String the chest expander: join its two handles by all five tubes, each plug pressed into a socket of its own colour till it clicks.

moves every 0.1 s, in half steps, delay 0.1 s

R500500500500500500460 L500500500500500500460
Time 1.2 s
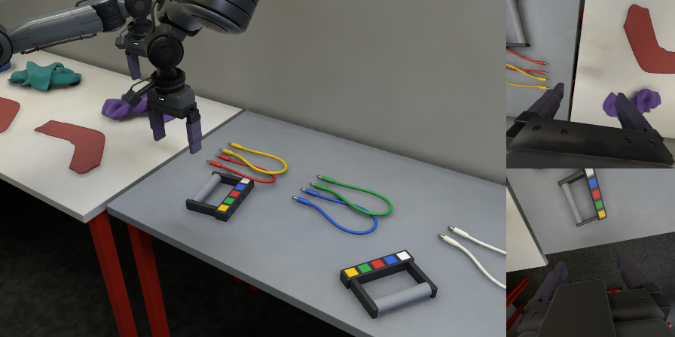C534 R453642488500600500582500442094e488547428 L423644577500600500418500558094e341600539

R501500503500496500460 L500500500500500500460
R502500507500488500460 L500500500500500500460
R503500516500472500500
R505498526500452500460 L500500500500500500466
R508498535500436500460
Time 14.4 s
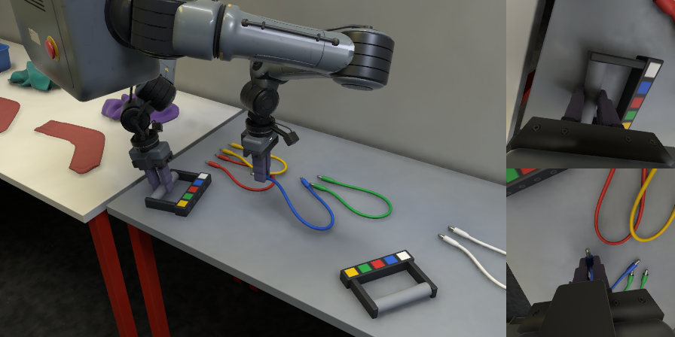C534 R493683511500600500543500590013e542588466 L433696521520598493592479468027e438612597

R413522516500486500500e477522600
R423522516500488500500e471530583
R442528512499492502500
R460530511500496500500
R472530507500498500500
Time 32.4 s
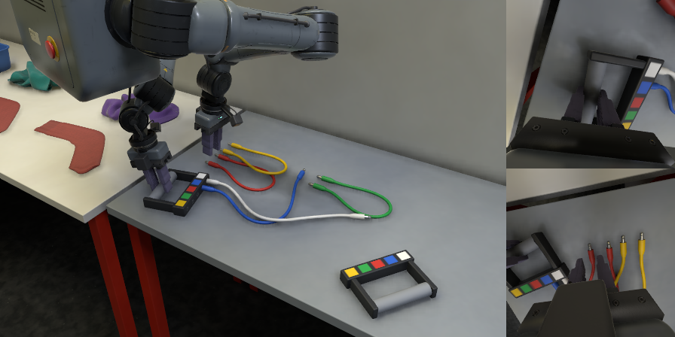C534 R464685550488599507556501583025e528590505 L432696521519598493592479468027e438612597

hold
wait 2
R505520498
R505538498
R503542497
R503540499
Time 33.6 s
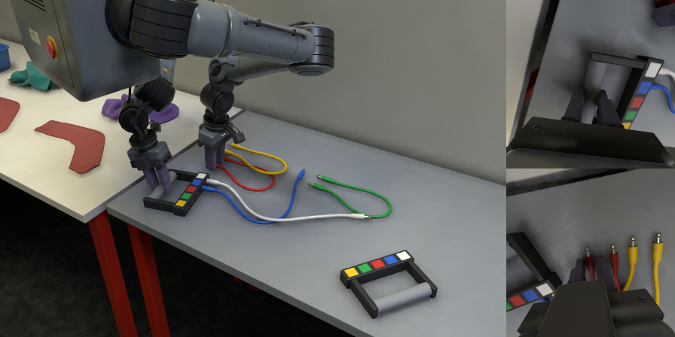C534 R465698550489599507556500583025e526597503 L433696521519598493592480468027e438612597

R500504500500502500475
hold
hold
R499504497
hold
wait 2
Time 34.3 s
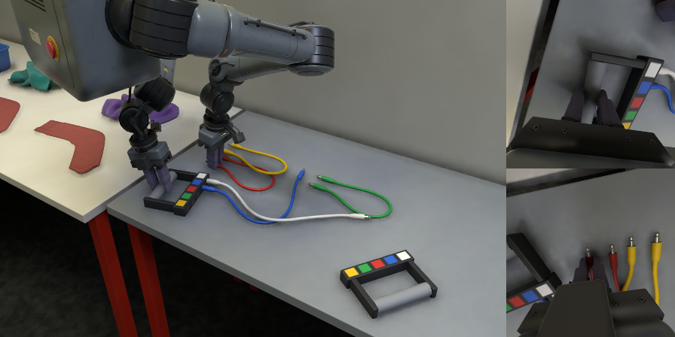C534 R465698550489599508556500583013e526597503 L433696521519598493592479468027e438612597

hold
R497486497
R497466497e509476504
R501438498e516460504
R503420493500498500500e520452499
R506424468500494500500e525454484
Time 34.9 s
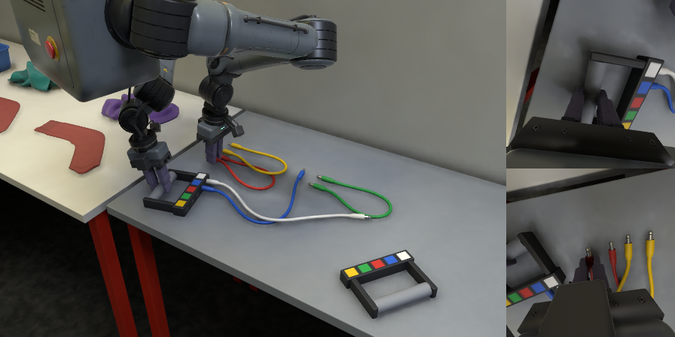C534 R465688549488599508556500583012e529590503 L432696521519598493592480468027e438612597

R509440441500488500500
R512476421500486500500
R513512409498484499500
R512528404498482499500
R512532404500482500500
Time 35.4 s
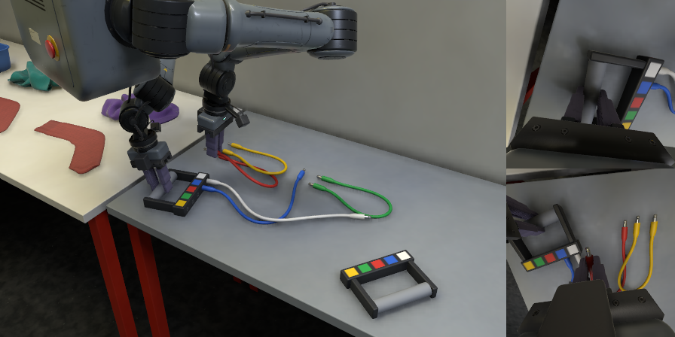C534 R468680530488599506545500589012e537587489 L433696521519598493592479468027e438612597

R513532409500484500500e522516425
R510532416500486500500e515514431
R501536441500490500500e507518452
R491538467498494499500
R485536490
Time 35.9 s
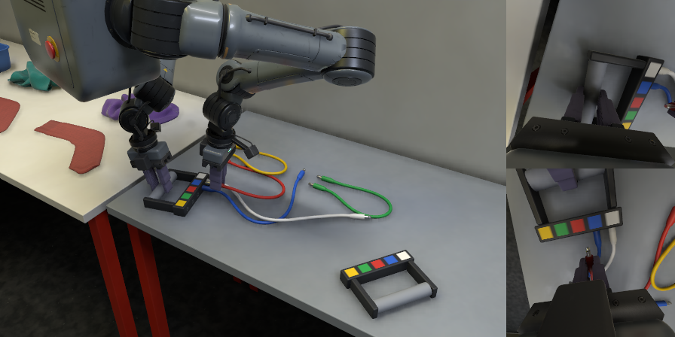C534 R469689509487599505534500594012e540593474 L433696521519598493592480468027e438612597

R483530504
R490518505
hold
R502500501502500501500
hold
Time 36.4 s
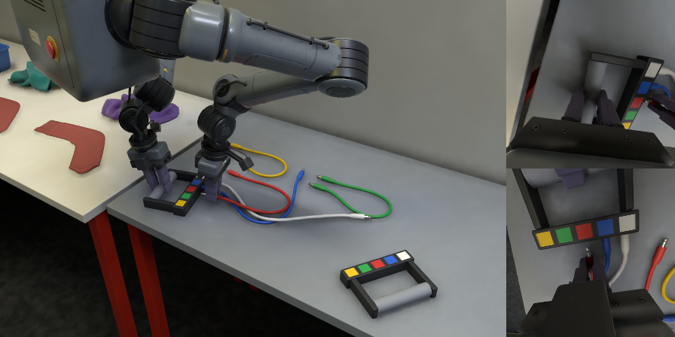C534 R466695509487599504533500594012e538596476 L432696521519598493592480468027e438612597

hold
hold
hold
hold
R492504504
R485508507
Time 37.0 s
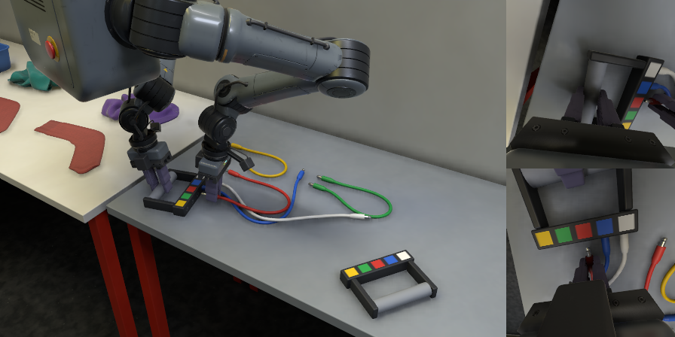C534 R467695509487599505533500594012e538597476 L432696521519598493592480468027e438612597

R484506509
R485502505
R486500503
R485500505499500502500
R480500507
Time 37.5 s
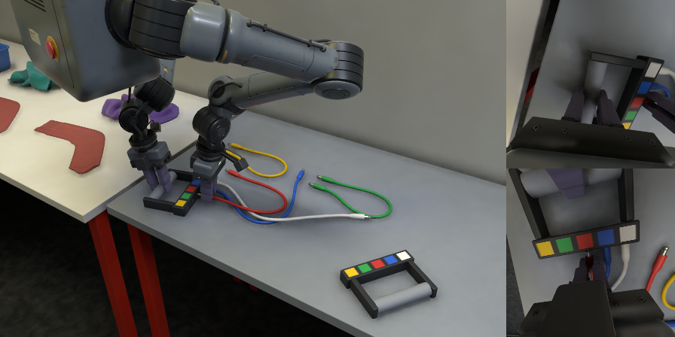C534 R463696511487599505533500594012e536599480 L432696521519598493592480468027e438612597

R475500510500500504500
R473500509502500505500
R471500510
R474500507
R481500506
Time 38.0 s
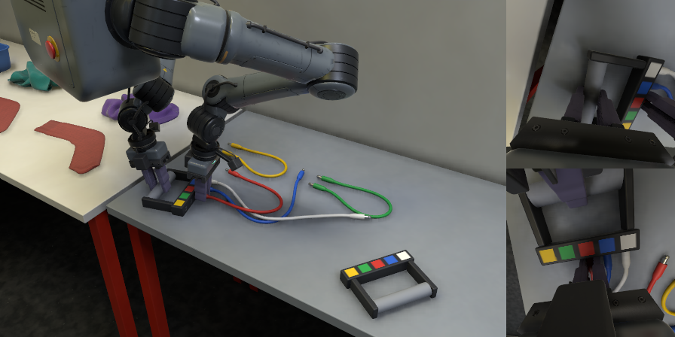C534 R459696512487599505533500595012e534601483 L431696521518598493593481468027e438612597

hold
hold
R495500502
R504498500501500503500
R512498496500500500500
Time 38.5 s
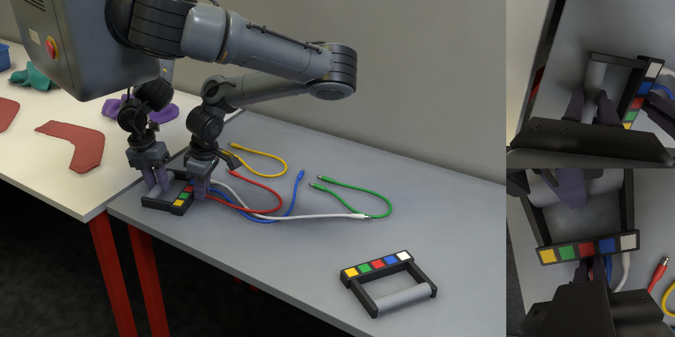C534 R459696512487599505533500595012e534601482 L432696521518598493593481468027e438612597

R515498495
R512500496500500500500
R508500496
R505500498499500497500
hold
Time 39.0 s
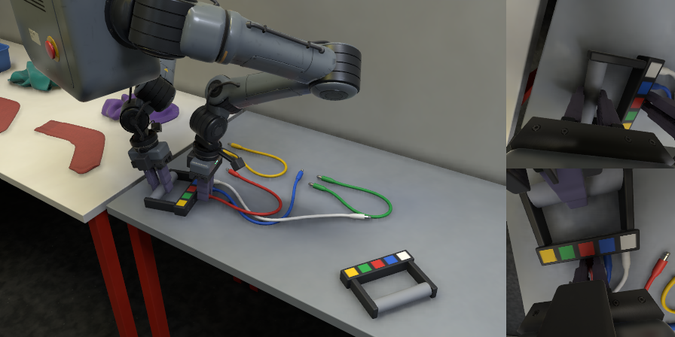C534 R461696511487599505533500595012e535600481 L433696521519598493592479468027e438612597

hold
R505502498498500499513
hold
R505500498501500498500
hold
hold
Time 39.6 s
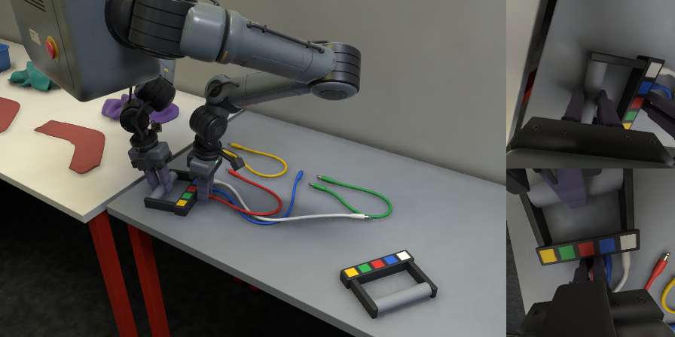C534 R461696511487599505533500594012e535600480 L433696521520598493592479468027e438612597

hold
hold
hold
R502498501
R502482501e505482510
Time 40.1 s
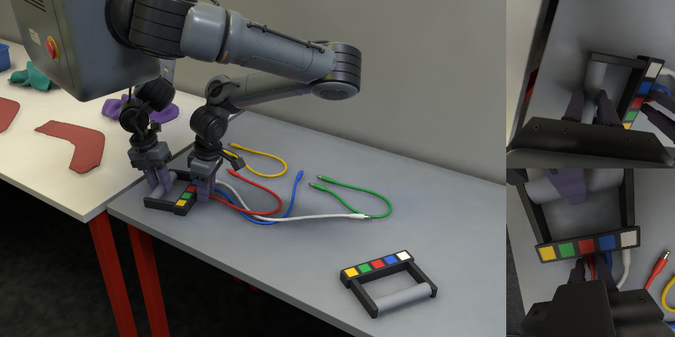C534 R462696511487599505533500595025e535600480 L433696521519598493593480468027e438612597

R506462500
R532452501498502499500
R559452503497506497500
R583470507498510495500
R598490511498512495500
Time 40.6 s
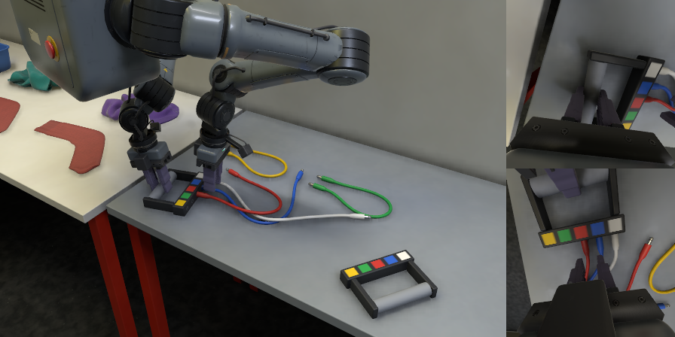C534 R471685512489599504536500593025e541588475 L432696521519598493593480468027e438612597

R605500511498512495500
R605502511498512495500
R605502511498512495500e510468457
R604500513498512495500e508468467
R605500511498510495500e504478472
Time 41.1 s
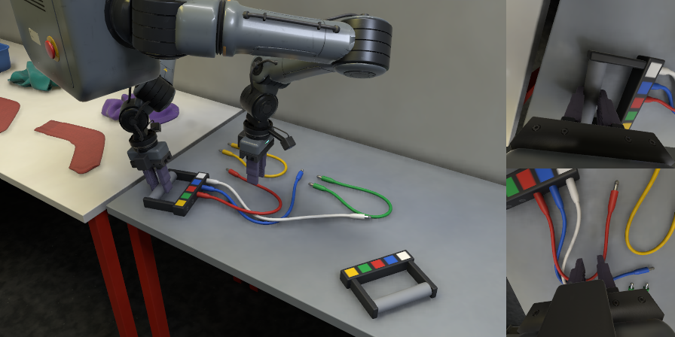C534 R500685515494600503546500589025e544579461 L432696521519598493593480468027e438612597

R605502511498510495500e504480478
R605500511498512495500
R598500511498512495500
R580500509498510495500
R557500507497506497500
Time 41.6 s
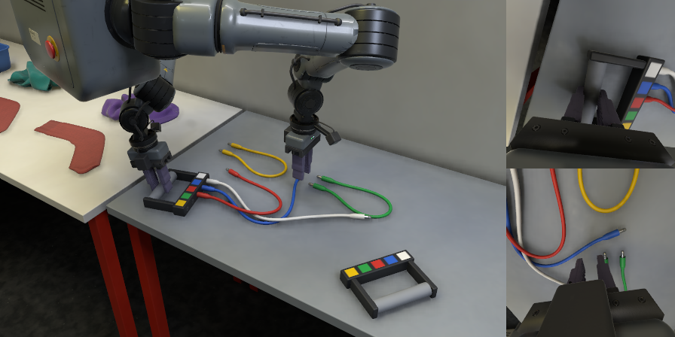C534 R528685518499600501556500583025e545575457 L432696521519598493593480468027e438612597

R535500504499504497500
R518500503
hold
R503500499
hold
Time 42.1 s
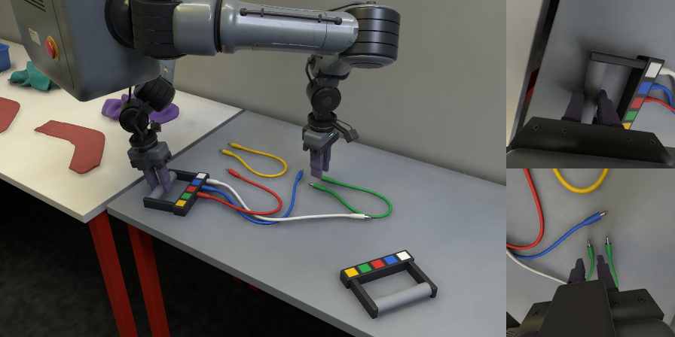C534 R535685519500600500558500582025e545575458 L432696521519598493593480468027e438612597

hold
R500520500
R502538501
R500542500
R502540501500498500500
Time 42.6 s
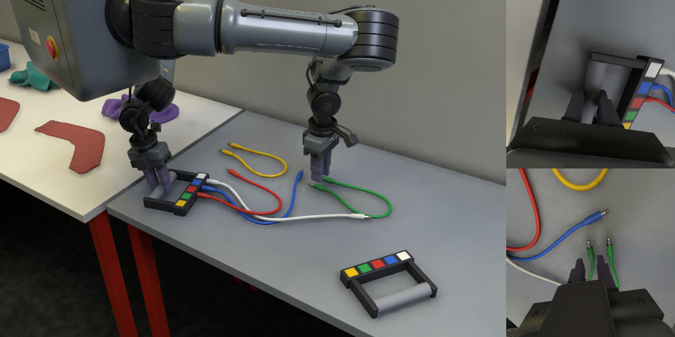C534 R535690519500600500558500582025e545579459 L432696521519598493593480468027e438612597

R499536502
R499530502
R502518501e499504508
hold
hold
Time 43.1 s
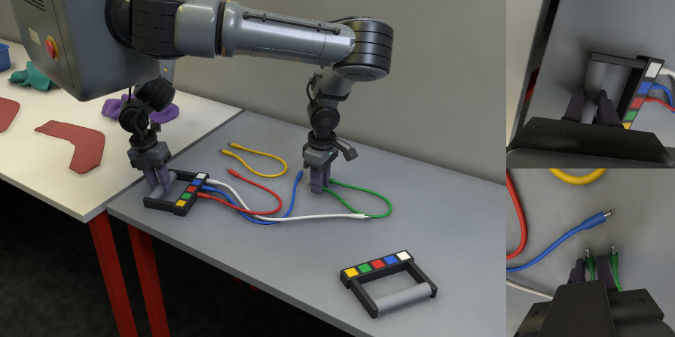C534 R536698519500600500557500582025e544582462 L432696521519598493593480468027e438612597

R498498499500500500475
hold
R500500500
hold
hold
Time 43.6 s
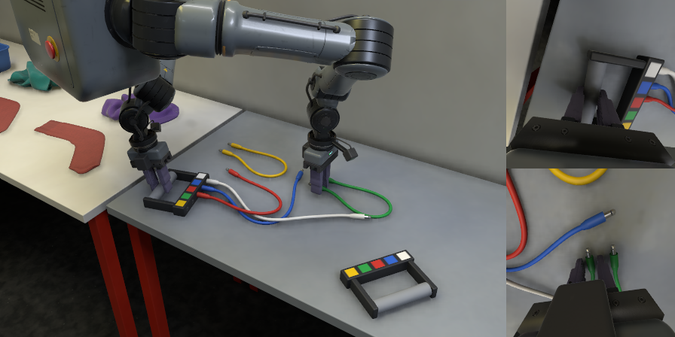C534 R535698519500600500557500582020e544582462 L432696521519598493593480468027e438612597

hold
hold
hold
hold
hold
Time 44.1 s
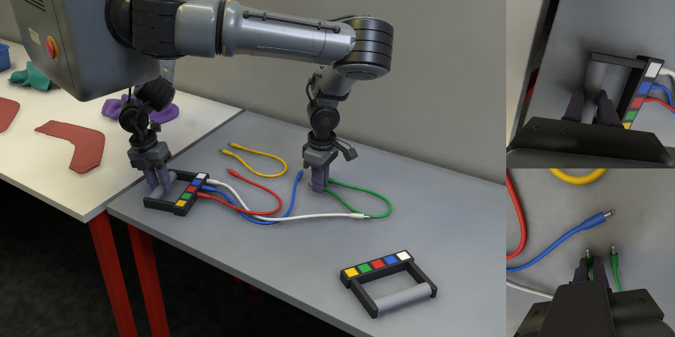C534 R535698519500600500557500582013e544582462 L432696521519598493593480468027e438612597

hold
hold
R500482500
R500462500
R502436501
R501414498
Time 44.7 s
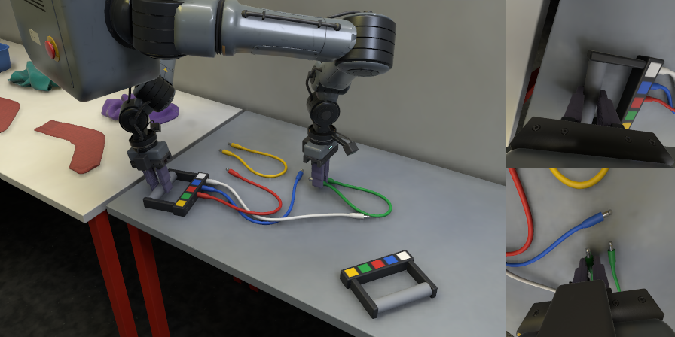C534 R535690519500600500557500582013e545577459 L432696521519598493593480468027e438612597

R500400500
R494398498e503446480
R481400495e501444481 Le505496498
R463408490500496500500e498450482
R436438482500492500500
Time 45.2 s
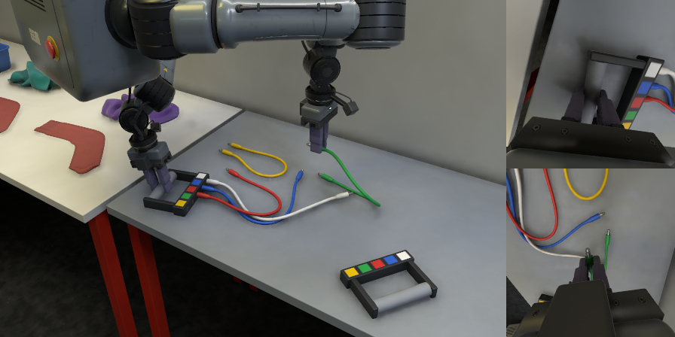C534 R531662518501600501556499583013e545563452 L433696521519598493593480468027e438611597

R415476477497490501500
R405512473497488501500
R405534475499488502500
R407546476500490500500
R409550474500490500500e500538547
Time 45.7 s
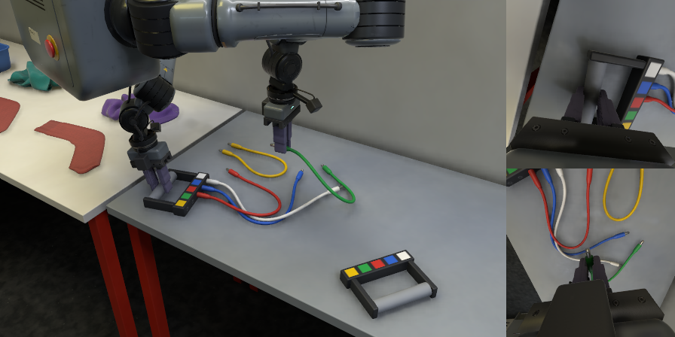C534 R506665511501600500547500588013e546568457 L432696521519598493593480468027e438611597

R411552475499488502500e498542551
R411552475499488502500e491554559
R411552475500490500500e486560565
R411550475502490501500e477564566
R415550477500490500500
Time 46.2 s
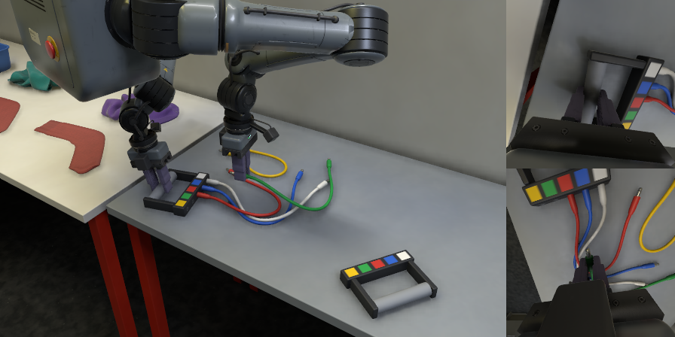C534 R481680504500600500538500593013e543583474 L432696521519598493592480468027e439611597

R422548479500492500500
R438544489500494500500
R455540496500496500500
R471536502
R481530506
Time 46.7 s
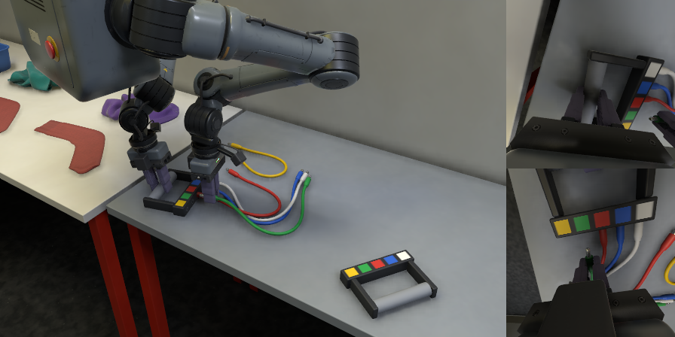C534 R465692501500600500533500594013e534598486 L432696521519598493592480468027e439611597

R490518503
hold
R500500500
hold
R497500501
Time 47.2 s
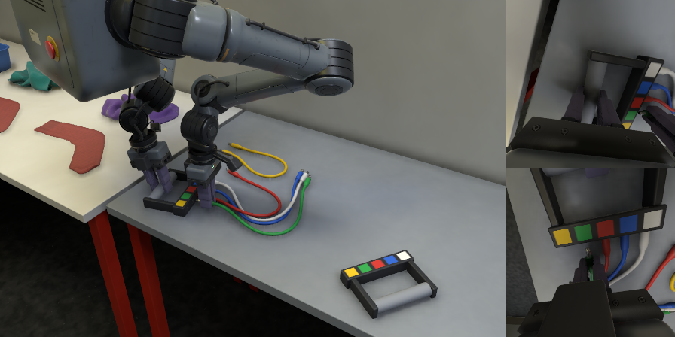C534 R464694502500600500533500594013e533600487 L432696521519598493593480468027e439611597

R492506504
R486510508
R486508508
R485504505
R485500505
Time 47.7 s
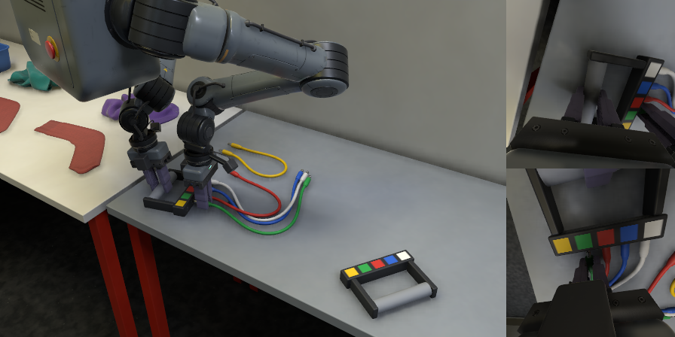C534 R461696503500600500533500594013e530603490 L432696521519598493592480468027e439611597

R483500504
R478500507501502503500
R474500507502504505500
R472500507
R469500508502504505500
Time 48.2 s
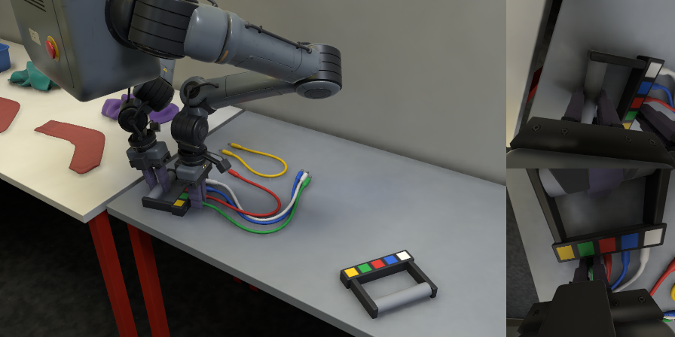C534 R457696504500600500534500594013e527605493 L431696521518598493592480467027e438611597

R474500507
R481500506
hold
hold
R494500504501498503500
R506500502e510486495
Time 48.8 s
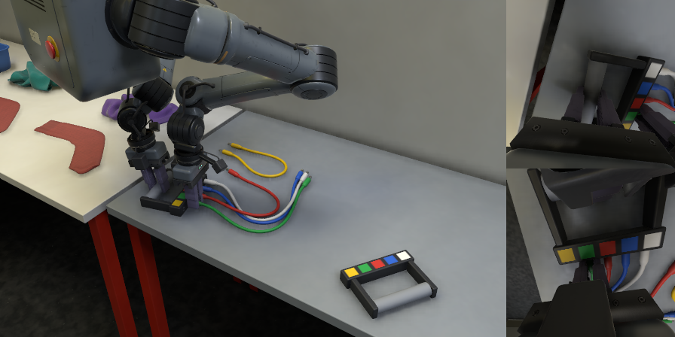C534 R456696504500600500534500594013e526606494 L431696521518598494592481466027e439611597

R515498499500496500500e514484492
R520498497
R513500499500498500500
hold
hold
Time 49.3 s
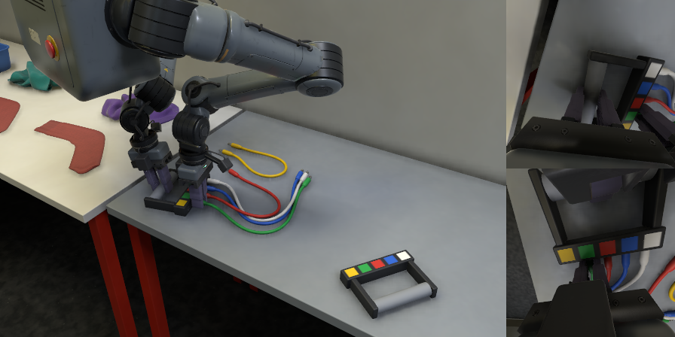C534 R459696504499600500532500595013e529603492 L433696521519598493593480468027e439611597

R505500498499500497512
hold
hold
hold
R502496501
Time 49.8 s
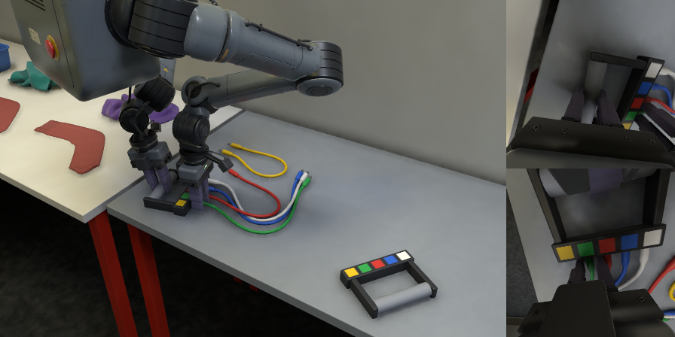C534 R459696504500600500532500595025e529603492 L433696521519598493593480468027e439611597

R502480501
R505462504e506472519
R510452525500502500500e505442543
R516452553500508500500e504432546
R519470580500512500500
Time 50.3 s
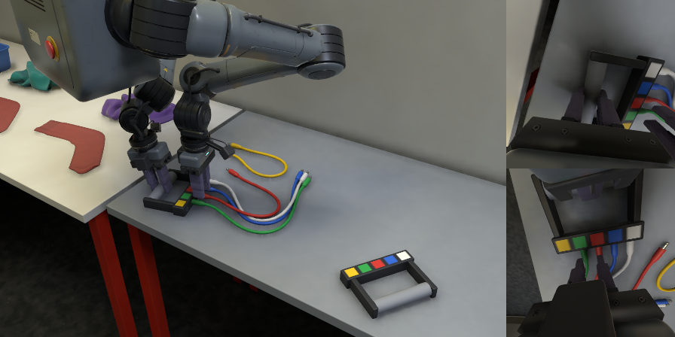C534 R462686510501600500535500594025e530592500 L432696521519598493593480468027e439611597

R522490596500514500500
R522500602500514500500
R523502603500514500500
R523500603500514500500
R523500603500514500500
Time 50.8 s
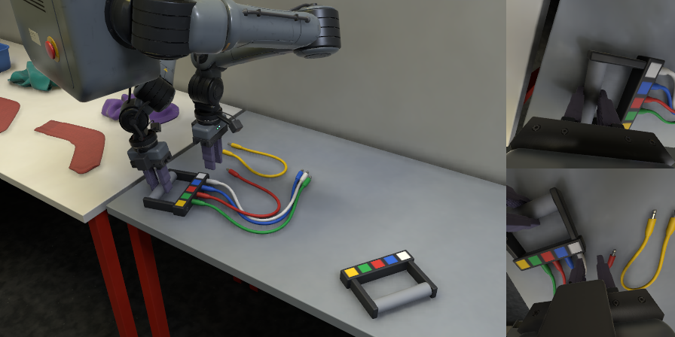C534 R468685538501600499547500588025e527588506 L432696521519598493593480468027e439611597

R522500602502514501500e477488534
R520500599502512501500
R520500584500510500500
R515502563500510500500
R509500540
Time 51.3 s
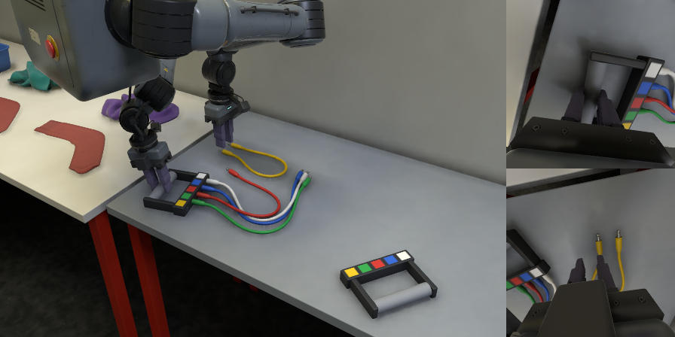C534 R473685562500600499557501582025e520586515 L432696521519598493593480468027e438611597

R505500521502502501500
hold
hold
hold
hold
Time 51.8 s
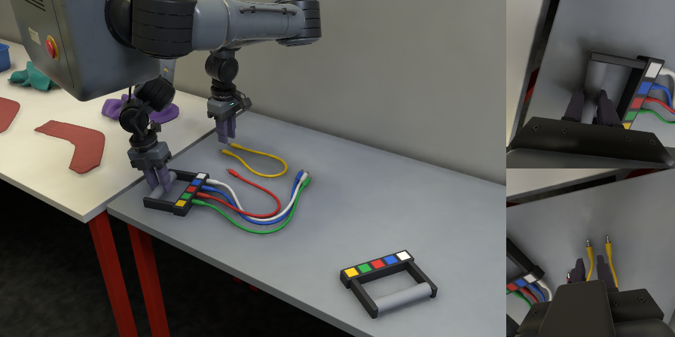C534 R474685565500600500558500582025e520586516 L432696521519598493593480468027e438611597

hold
R498500499
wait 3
R500520500
R502538501
R503542499
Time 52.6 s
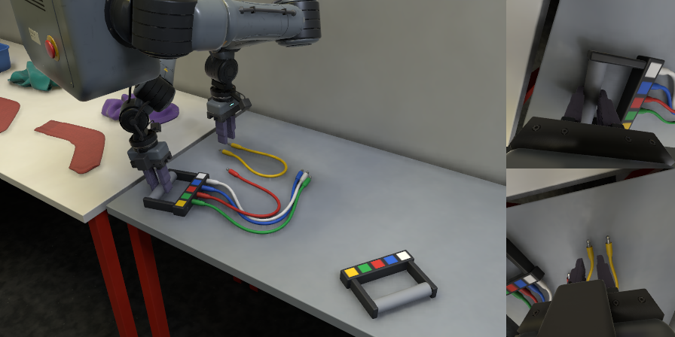C534 R473688565500600500558500581025e519589516 L432696521519598493593480468027e438611597

R502538501
R500536500
R500530500
R500518500
hold
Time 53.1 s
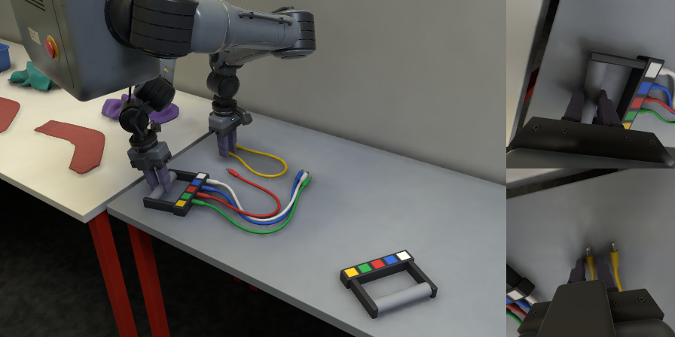C534 R474698565500600500558500582025e516594516 L432696521519598493593480468027e438611597

hold
R500498500500502500475
hold
R500500500
hold
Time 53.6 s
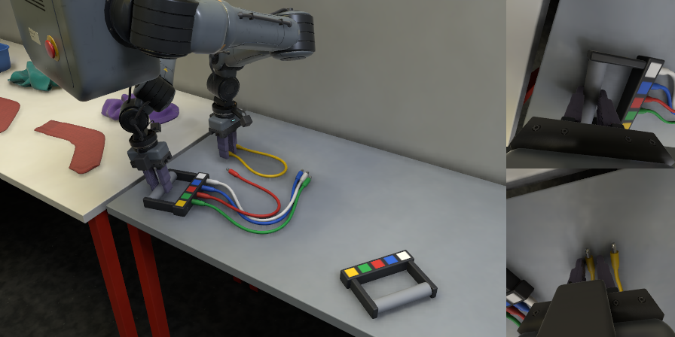C534 R474698565500600500559500581024e517594516 L432696521519598493593480468027e438611597

hold
hold
hold
hold
R500482500
R500460500e509472505
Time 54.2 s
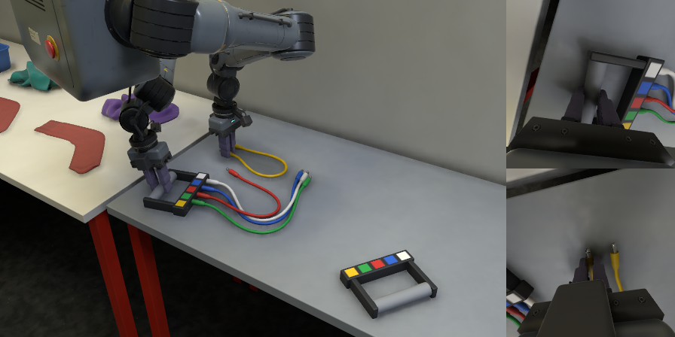C534 R474696565500600500559500581013e517593516 L432696521519598493593480468027e438611597

R502434501
R501414498
R500404487498498499500e521426501
R497406473498496499500e521402501
R493432444500492500500e523414489
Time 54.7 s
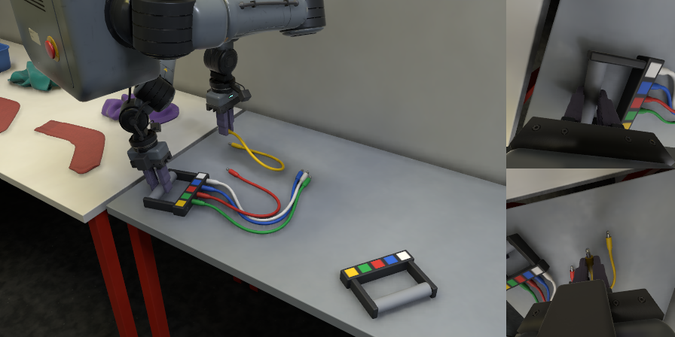C534 R474673562500600501557499582013e523575516 L432696521519598493593480468027e438611597

R489464415498490499500
R488496401497490501500
R489518400499490502500
R489530400500488500500
R490534402500488500500
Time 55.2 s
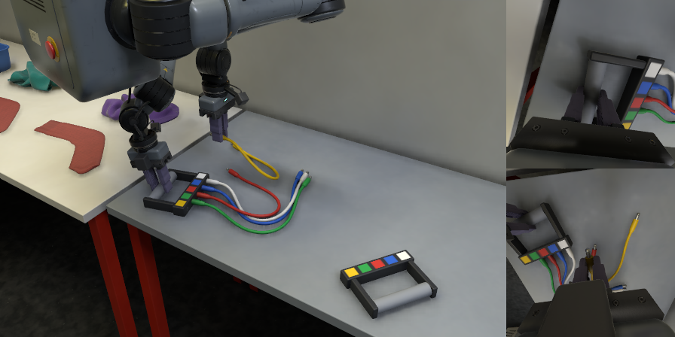C534 R471672536500600501548499587013e530572507 L433696521519598493593480468027e438611597

R490534402498488499500
R489534400498488499500
R488534401500490500500
R490534402500490500500
R491532405498488499500
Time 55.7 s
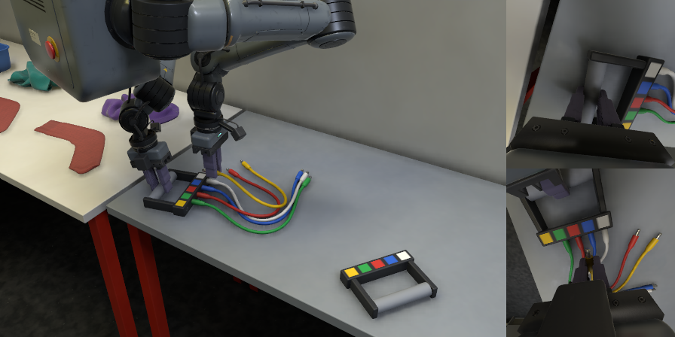C534 R468682508500600500539500592013e534583497 L432696521519598493593480468027e439611597

R488532412500490500500
R483536436500492500500e503562452
R482538463e495566457
R481536489e488550481
R482532502e485534501
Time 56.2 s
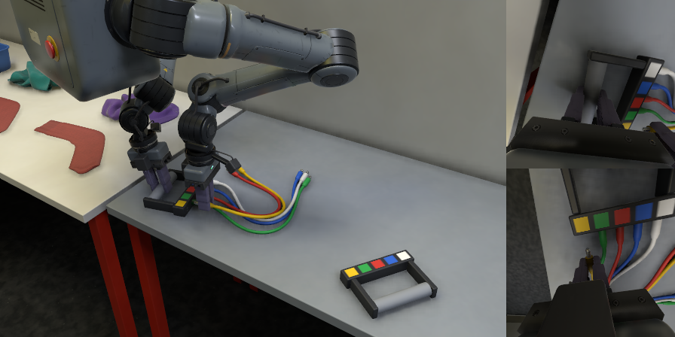C534 R463692494500600500533500594013e534598487 L432696521519598493593480468027e438611597

R488518504
hold
hold
hold
hold
hold
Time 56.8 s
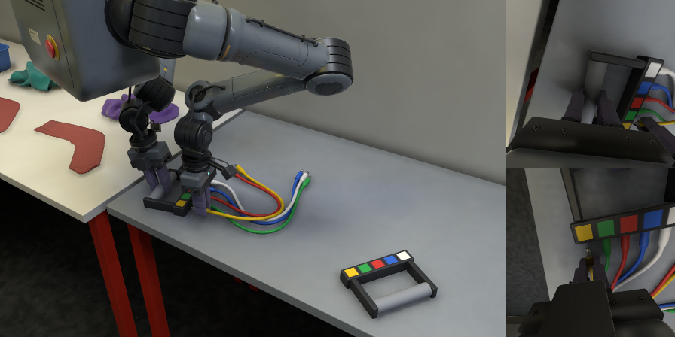C534 R462694494500600500533500594013e532600488 L432696521519598493592480468027e438611597

R494508504
R488512508
R486508510
R487504506
R486502503
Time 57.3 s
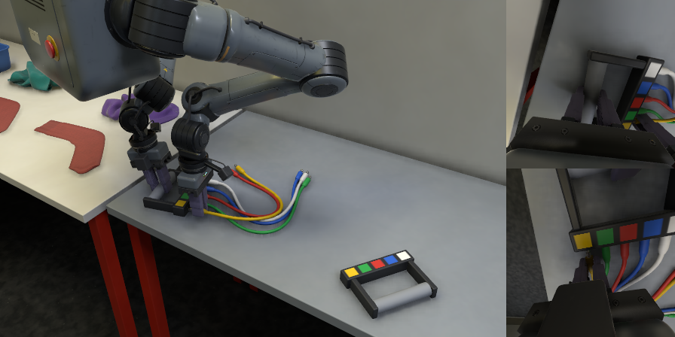C534 R459696496500600500533500594013e530603491 L432696521519598493592480468027e438611597

R486500503
R483500504501502503500
R479500505501504503500
R475500504501504503500
R473502505501506503500
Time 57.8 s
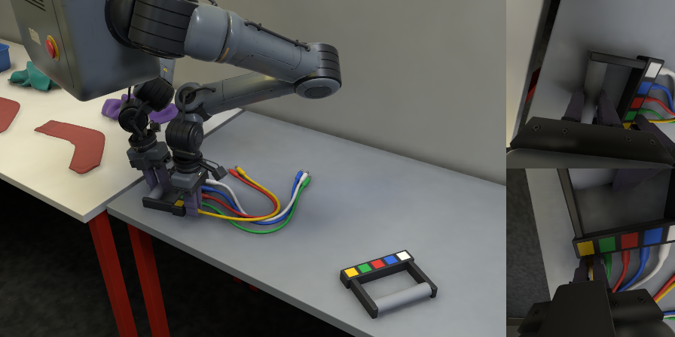C534 R455696496500600500535500594013e527605494 L432696521519598493592480466027e438611597

R470502506502506505500
R470502506502504505500
R477502504
hold
R481502506502502505500
